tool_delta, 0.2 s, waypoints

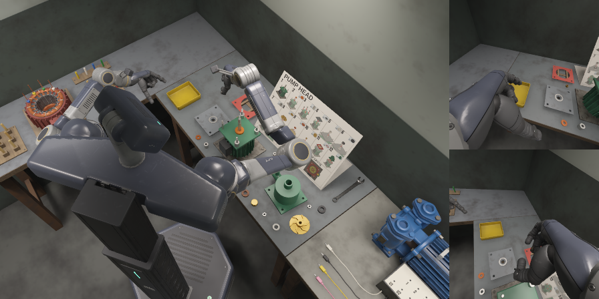R -45 1150 984, -37 93 2, 3 -1 100, 18, tips 17 23 106, 17 70 108, 6 43 74, -10 40 66, -21 39 59. L -319 1244 1046, 59 77 -23, -37 0 -93, 72, tips 15 12 123, 15 -106 124, 7 -44 74, -10 -40 66, -22 -39 59. Base. Camera 1466, -3 86 52, 100 3 0

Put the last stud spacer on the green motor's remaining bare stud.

R500500500500500500500t500500500i500500500m500500500r500500499l500501500 L500500500500500500501t500500500i500500500m500501500r500500500l500500500 B503464608
